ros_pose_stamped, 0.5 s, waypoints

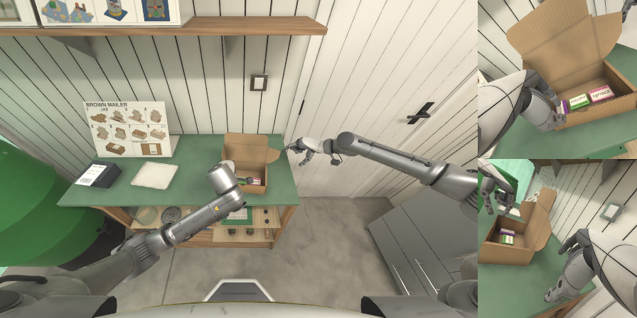R 655 -255 126, 12 38 -92, 58 73 37, 57, tips 10 1 134, 16 101 135, 7 47 81, -11 43 71. L 547 25 102, 10 -9 -99, -99 -9 -9, 10, tips 16 -32 134, 17 -68 135, 7 -49 72, -11 -45 65. Base. Head 0 48. Camera 134 -4 695, 67 0 -74, 0 -100 0
right_pose: {position: {x: 0.6545, y: -0.2552, z: 0.1256}, orientation: {x: -0.310, y: -0.929, z: -0.202, w: 0.005}}
right_gripper: {position: 0.0569}
right_thumb: {thumb_x: 0.0105, thumb_y: 0.0011, thumb_z: 0.1340}
right_index: {index_x: 0.0160, index_y: 0.1013, index_z: 0.1354}
right_middle: {middle_x: 0.0066, middle_y: 0.0472, middle_z: 0.0806}
right_ring: {ring_x: -0.0108, ring_y: 0.0435, ring_z: 0.0712}
left_pose: {position: {x: 0.5473, y: 0.0253, z: 0.1023}, orientation: {x: -0.735, y: 0.675, z: -0.067, w: 0.002}}
left_gripper: {position: 0.0101}
left_thumb: {thumb_x: 0.0155, thumb_y: -0.0321, thumb_z: 0.1341}
left_index: {index_x: 0.0168, index_y: -0.0680, index_z: 0.1349}
left_middle: {middle_x: 0.0071, middle_y: -0.0487, middle_z: 0.0724}
left_ring: {ring_x: -0.0107, ring_y: -0.0453, ring_z: 0.0650}
base: {forward: 0.0000, left: 0.0000, turn_left: 0.000}
head: {pan: 0.000, tilt: 0.837}

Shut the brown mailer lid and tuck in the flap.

right_pose: {position: {x: 0.6397, y: -0.2514, z: 0.1266}, orientation: {x: -0.328, y: -0.922, z: -0.204, w: -0.001}}
right_gripper: {position: 0.0563}
right_thumb: {thumb_x: 0.0106, thumb_y: 0.0011, thumb_z: 0.1341}
right_middle: {middle_x: 0.0067, middle_y: 0.0470, middle_z: 0.0799}
right_ring: {ring_x: -0.0108, ring_y: 0.0435, ring_z: 0.0713}
left_pose: {position: {x: 0.5686, y: 0.0895, z: 0.1084}, orientation: {x: -0.662, y: 0.730, z: -0.120, w: -0.122}}
left_gripper: {position: 0.0125}
left_thumb: {thumb_x: 0.0157, thumb_y: -0.0292, thumb_z: 0.1342}
left_index: {index_x: 0.0166, index_y: -0.0711, index_z: 0.1353}
left_middle: {middle_x: 0.0072, middle_y: -0.0460, middle_z: 0.0789}
left_ring: {ring_x: -0.0107, ring_y: -0.0432, ring_z: 0.0709}
base: {forward: 0.0000, left: -0.0001, turn_left: 0.000}
